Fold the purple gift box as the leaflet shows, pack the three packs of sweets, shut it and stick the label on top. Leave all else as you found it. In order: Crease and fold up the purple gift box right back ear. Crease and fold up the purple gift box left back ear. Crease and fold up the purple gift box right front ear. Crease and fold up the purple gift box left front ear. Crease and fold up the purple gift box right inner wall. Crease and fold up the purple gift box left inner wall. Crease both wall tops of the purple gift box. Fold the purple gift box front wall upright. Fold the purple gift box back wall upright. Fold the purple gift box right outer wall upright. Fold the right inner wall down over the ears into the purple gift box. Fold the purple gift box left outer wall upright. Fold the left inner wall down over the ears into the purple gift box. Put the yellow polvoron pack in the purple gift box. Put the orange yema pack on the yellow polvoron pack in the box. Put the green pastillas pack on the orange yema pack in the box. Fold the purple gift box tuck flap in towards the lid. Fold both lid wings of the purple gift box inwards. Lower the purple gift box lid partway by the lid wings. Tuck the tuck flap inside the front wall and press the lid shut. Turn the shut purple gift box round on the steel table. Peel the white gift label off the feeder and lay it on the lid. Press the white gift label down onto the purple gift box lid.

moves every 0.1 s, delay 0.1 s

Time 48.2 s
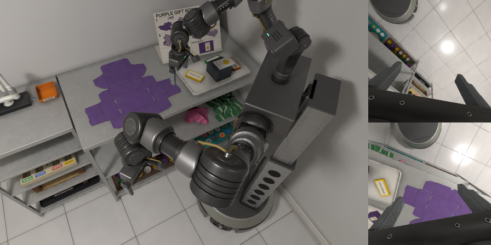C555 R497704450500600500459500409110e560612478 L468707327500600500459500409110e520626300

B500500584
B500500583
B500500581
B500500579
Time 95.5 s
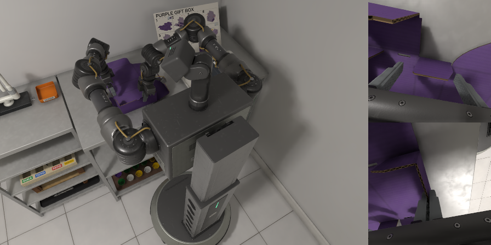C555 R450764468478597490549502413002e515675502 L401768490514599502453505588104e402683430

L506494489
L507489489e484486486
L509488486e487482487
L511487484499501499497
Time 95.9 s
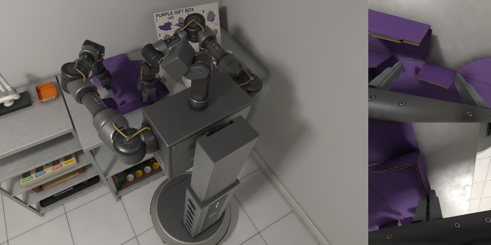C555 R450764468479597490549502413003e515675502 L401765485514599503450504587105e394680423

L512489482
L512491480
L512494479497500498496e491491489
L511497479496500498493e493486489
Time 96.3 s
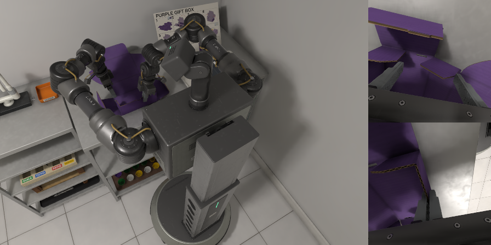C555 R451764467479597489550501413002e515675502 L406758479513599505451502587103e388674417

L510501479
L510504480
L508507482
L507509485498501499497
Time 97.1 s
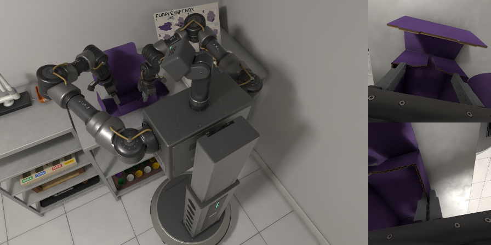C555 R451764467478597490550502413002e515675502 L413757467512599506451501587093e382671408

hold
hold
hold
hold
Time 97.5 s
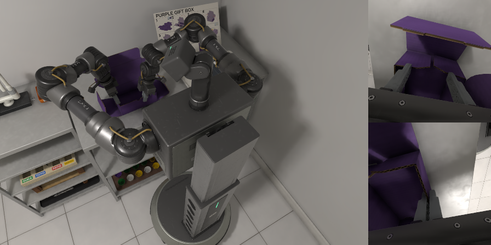C555 R450764468479597489550501413002e515675502 L414758466513599506451501587073e381672408

hold
R500509500499502498521
R500502500499502498533
R502490502
R506476503502499500540
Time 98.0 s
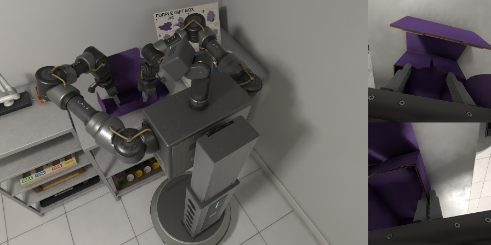C555 R451764468479597489549500413009e515675502 L413758466513599506451501587072e381672408

R517465507509488505500 L499507500
R529463510516476510525
R540471517519470513500 L499507500498500500500
R547482523520468513513
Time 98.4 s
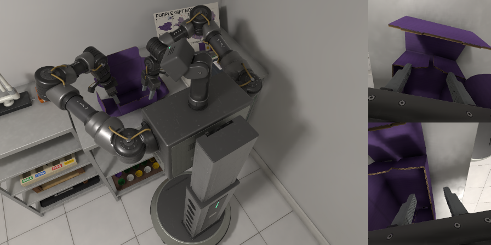C555 R457752470474596496562514423063e523664505 L413758466513599507451500587072e381672408

R550491527520468513500e571497521
R547495530521468514513e581511520
R534499533520468514500
R519504538520468514513
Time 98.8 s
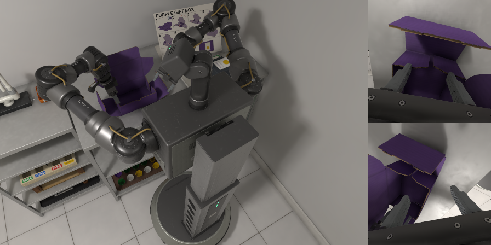C555 R476746480453588507582546465089e552662514 L413758466513599506451501587072e381672408

R501509543520469513500
R488512546520471513508
R482512542518475511500e530535498
R482510534514479509500
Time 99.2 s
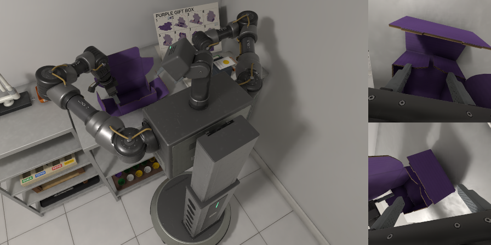C555 R479748497435576505575564515110e580681517 L413758466513599506451501587072e381672408

R487506521509486506500
R493503509
R497501502
hold
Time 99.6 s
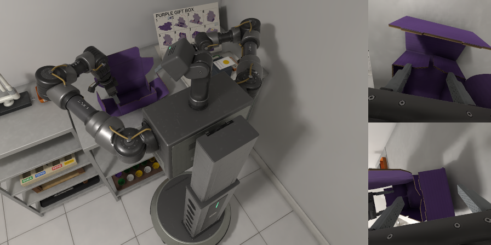C555 R474751506427569501564567539110e584687517 L413758466513599506451501587072e381672408

hold
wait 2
R498502501
hold
R498502501
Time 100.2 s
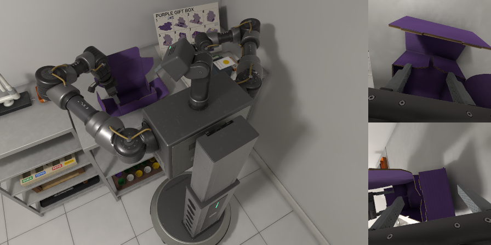C555 R474751506427569501564567538110e584687517 L413758466513599506451501587072e381672408

hold
hold
R494510498
R489519495
R486527492
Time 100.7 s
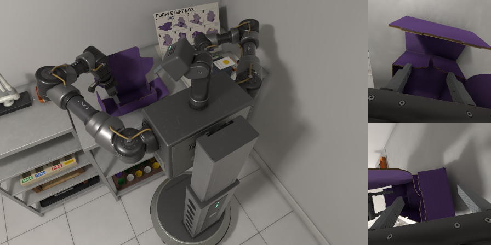C555 R473754505427569500564567538110e583688517 L413758466513599506451501587072e381672408

R483529490500501500500
R477522488
R472509486e469506503
R475494488e473493503
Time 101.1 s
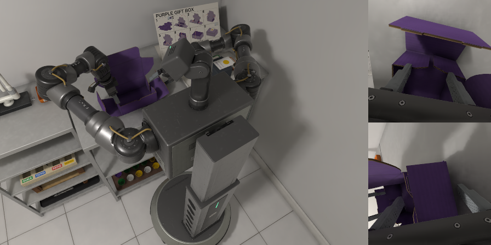C555 R465763501427569501564567538110e575696518 L413758466513599506451501587072e381672408

R482483491
R484479492
R483481491
R482487491
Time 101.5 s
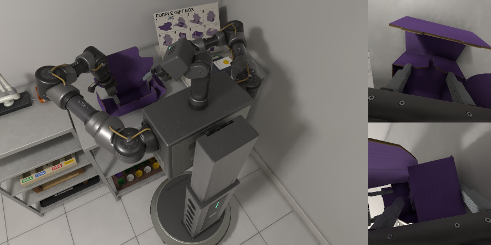C555 R458757496427569501564567538110e565692518 L413758466513599506451501587072e381672408

R483492492499500500460
R488497495499500500460
R494500498499500500460
R498501500500500500471
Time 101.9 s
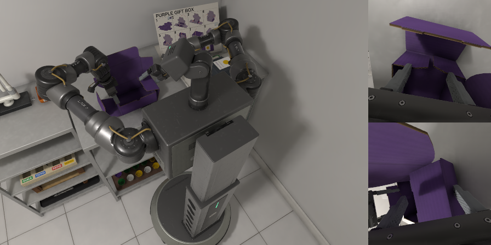C555 R453754493428569501564567538086e558689518 L413758466513599506450501587072e381671408

hold
hold
R499501501500500499500
R497503500504499491500
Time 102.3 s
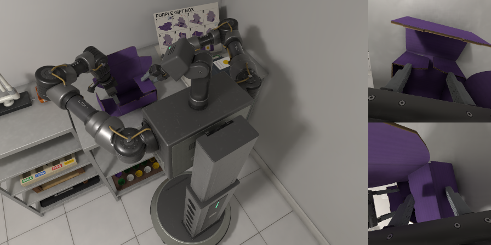C555 R453754493428569501564566538064e558689518 L413758466512599506450501587072e381671408

R496506499509499482500
R494507498513500477500
R495508499515500475500e430461478
R496509500514500476500e433467473
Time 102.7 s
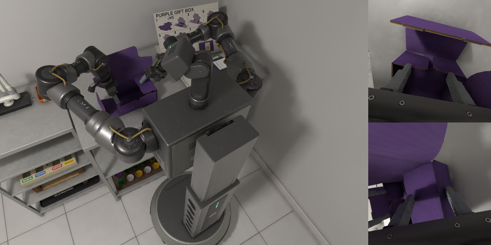C555 R452756492446583511577544546064e543680515 L413758466512599506450501587072e381671408

R498511501512501478500e440477471
R499513501510501482500e451488474
R499514501509500485500
R499515501507500488500
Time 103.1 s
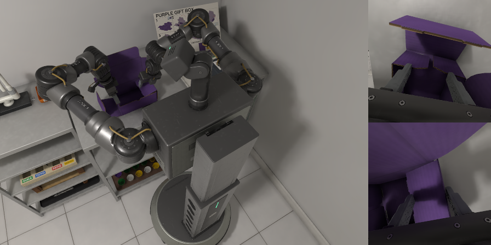C555 R451760492470592526585513550064e520670504 L413758466513599506451501587072e381672408

R499515502506500491482
R500516508506500496500
R502516513507500501478
R499516515507500504500
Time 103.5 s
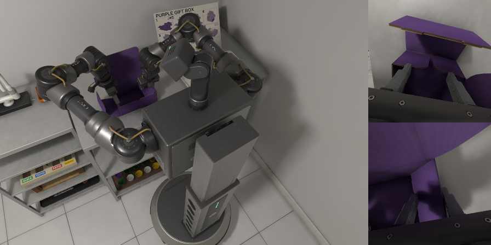C555 R452766494480591535586500551042e510672498 L413758466513599506451501587072e381672408

R497515514507500504494
R499510510
R502505506502500501465
R506503507
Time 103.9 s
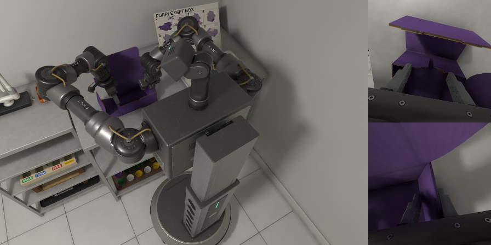C555 R451770497476588541586500551032e509676498 L413758466513599506451501587072e381672408

R506503507 L500507501
R503503504500500502500
R502503503499501503500
hold
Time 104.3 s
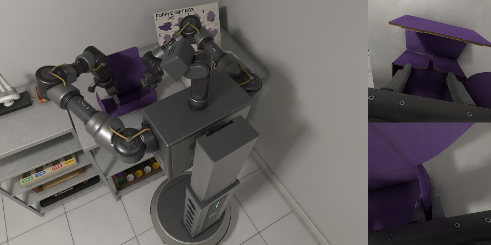C555 R453770499475588541586501551008e512676500 L413758466513599506451501587072e382672408

hold
hold
hold
R503503504503500496508
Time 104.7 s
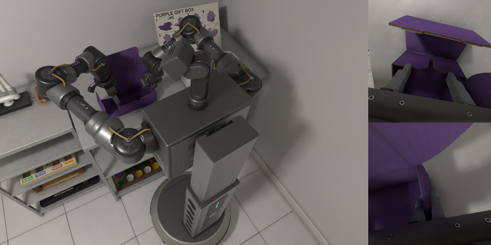C555 R453770499475588541586501551008e512676500 L413758466513599506451501587072e381672408

R505504505506500490500 L501507501
R506507506508501486500
R506510505509501486508
R504514505507501489508 L499507500
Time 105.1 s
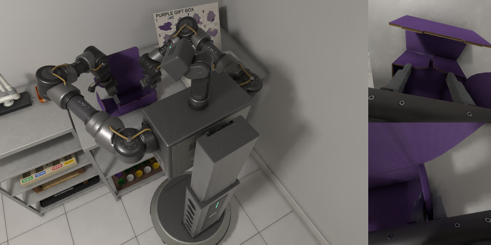C555 R454770499482587545585490552013e508675497 L413758466513599506451501587072e382672408

R504517504505502493508
R504520504503502495508
R503521504503502496508
R503521504503501497508
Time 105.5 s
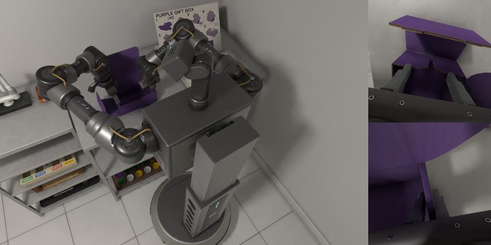C555 R454771499487587547585485551018e504676494 L413758466513599506451501587072e382672408

R502520504503501498508
R502519504
hold
hold
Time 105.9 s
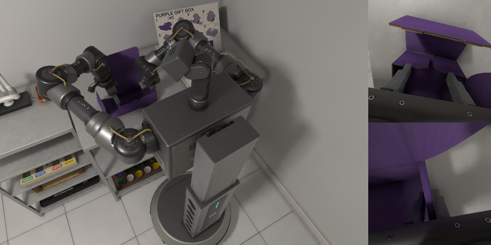C555 R454772499489588546585484551018e504677494 L413758466513599506451501587072e382672408

hold
hold
R501514505504501502504
R500510504502501504500e501502501 L499505499
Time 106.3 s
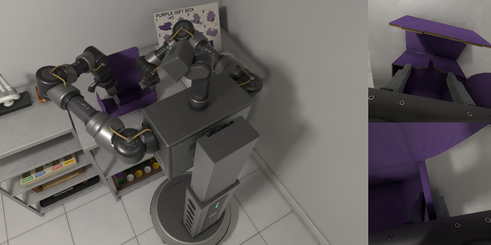C555 R454772499489588546585484551018e504677494 L413758466513599506451501587072e382672408

R499507504500500508500 L498493496499501500500
R497504503499500512504 L497479492501503501507
R498503503499499511504 L493467488509513503500
R499503504501499508504 L488466483516523505513
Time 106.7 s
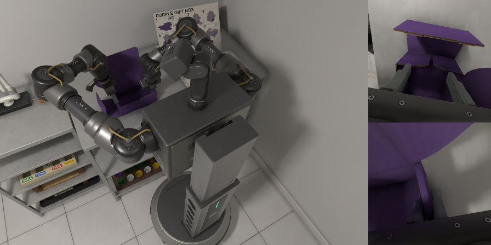C555 R453772499480589541587496550012e508676497 L412752464512599508454499589072e380669406

R501504504503499504504 L483475483520530507500
R500505503504499502504 L479485485522532507507e473498442
L475495488523533507500
R500506503503500501504 L473499490523532507507
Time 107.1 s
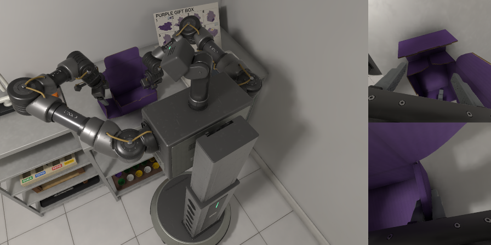C555 R453772499476589539586500551010e512676500 L405743457510594532494469595092e371664386

L474504493523532507500
L476507496523532507507
L482514503523532507500
L489518509523531507504e495528472
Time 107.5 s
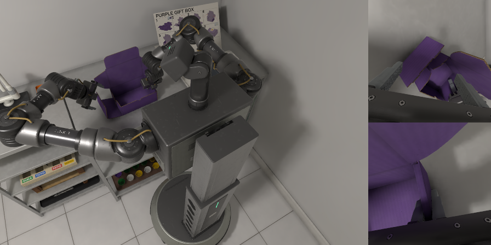C555 R454772499477589539586500551009e512676500 L395744454520582554538443573106e363675361

L495519512520527507500
L499516511515520505500
L500510508508512503500
L500504504503504501500
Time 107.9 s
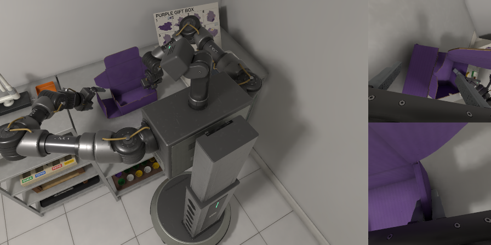C555 R454772499477589539586500551009e512676500 L393751458534570563563433540110e362684354

hold
hold
L500500501500500500500
L503506502
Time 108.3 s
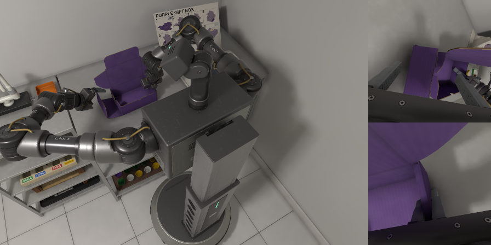C555 R454772499477589539586500551009e512676500 L393751458534569564564433538110e362685354

L507515504
L512524507500499500500
L514530508500498500500
L519526511500498500500
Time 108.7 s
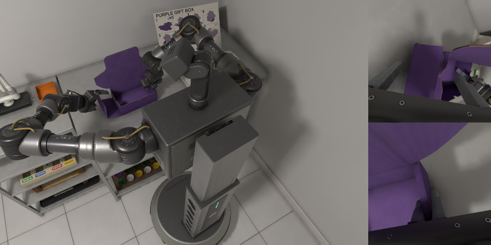C555 R454772499477589539586500551009e512676500 L397758460534569564564433538110e362688356

L525516515
L525501516
L520487512e502492516
L515479510501500499500e501487510
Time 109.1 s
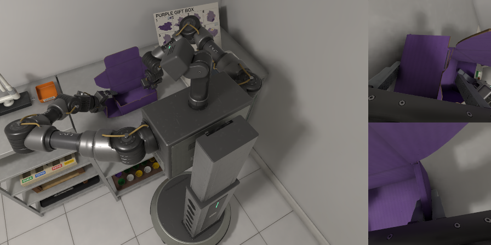C555 R454772499477589539586500551009e512676500 L406762465533569565563433539110e363693364

L515479509501500497500
L515483510501500496500
L516488511502500496500
L514494509502500497460
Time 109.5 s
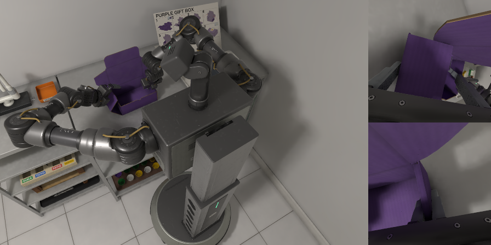C555 R454772499477589539586500551009e512676500 L411754469535567566561431538110e363688368

L508499505501500498460
L502500502501500499460
L500500501501500499465
L499500501
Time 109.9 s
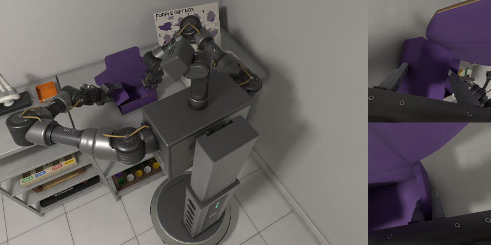C555 R454772499476589539586501551009e512676500 L414753470536565567560429537077e364689370

hold
hold
hold
L501502502496500505500
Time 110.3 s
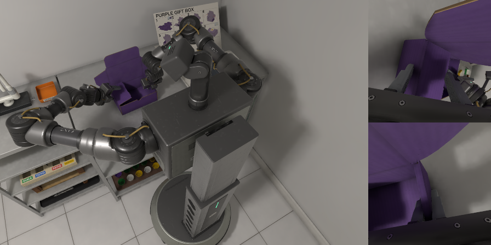C555 R454772499477589539586500551009e512676500 L414753470536565567559428537064e363689370

L503505503491500515500
L505507504486500523500
L505508504484500526500
L503509503485500526500e532462563
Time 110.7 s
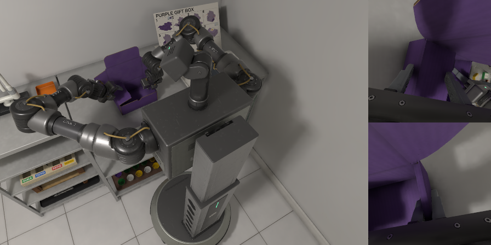C555 R454772499477589539586500551009e512676500 L415755471521580557573449546064e366683380

L501511502486500524500
L500512501487500522500
L500514501489500518500
L500515501491500515500
